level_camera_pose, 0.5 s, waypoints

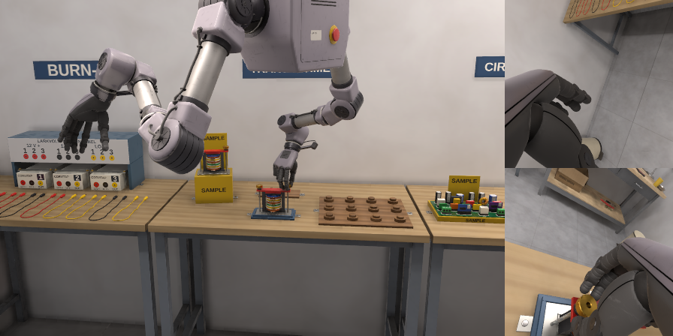R 130 568 1852, -1 100 2, -52 1 -85, 28, tips 15 26 124, 22 68 125, 5 68 125, -11 40 66, -27 38 60. L -418 272 1245, -4 95 -32, 79 -16 -59, 96, tips 15 12 123, 26 -105 124, 5 -106 125, -16 -106 122, -40 -102 103. Base. Camera 686, 0 26 97, 100 2 0
R533642713499600502448501415028t500500500i500500500m500500500r500500500l500500500 L396568561496595468579484441096t500500500i500500500m500500500r500500500l500500500 B500500500

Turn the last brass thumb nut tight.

R532641713500600500484500401027i500499500m500499500l500500499
